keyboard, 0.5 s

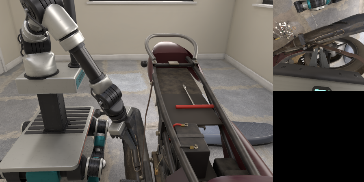R -13 589 708, 31 93 18, 34 -28 90, 9. Camera 1145, 0 43 90, 100 0 0

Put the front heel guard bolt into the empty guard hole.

> d12 f77 w19 i1 x9
